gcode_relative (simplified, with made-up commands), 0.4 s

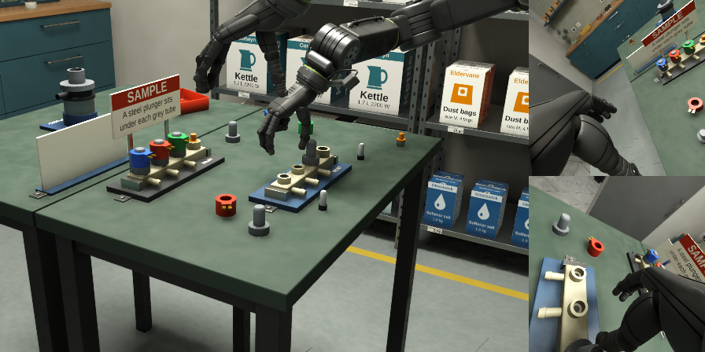R 526 20 74, 0 0 -100, 78 63 0, 52, tips 12 9 104, 20 74 105, 6 73 105, -8 33 55, -18 33 50. L 506 333 260, 0 0 -100, -100 0 0, 81, tips 13 10 103, 18 -89 104, 3 -90 105, -11 -90 102, -24 -88 86. Base. Camera 262 1067 447, 26 -89 -37, -96 -29 2

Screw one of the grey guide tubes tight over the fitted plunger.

T1 G91 G1 X-16.0 Y-8.9 Z-0.5 A0.0 B0.0 C0.0 S54.8
T1 M100 (thumb) -0.9 -3.1 1.0
T2 G91 G1 X-0.2 Y-0.4 Z0.2
